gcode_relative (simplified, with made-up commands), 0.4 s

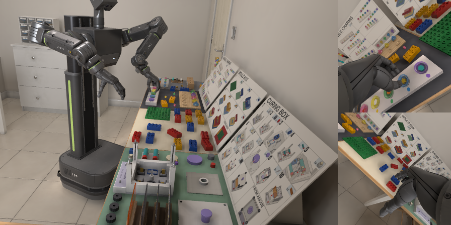R 519 -485 167, 0 0 -100, 87 50 0, 81, tips 13 -10 103, 18 89 104, 3 90 105, -11 90 102, -24 88 86. L 452 6 61, 1 0 -100, -90 -43 0, 18, tips 13 -24 104, 20 -55 106, 6 -54 106, -8 -34 56, -18 -33 50. Base. Camera 1171 -1316 515, -39 85 -36, 90 44 8

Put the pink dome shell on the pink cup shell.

T2 G91 G1 X0.0 Y0.2 Z22.7 A0.0 B0.0 C0.0 S18.5
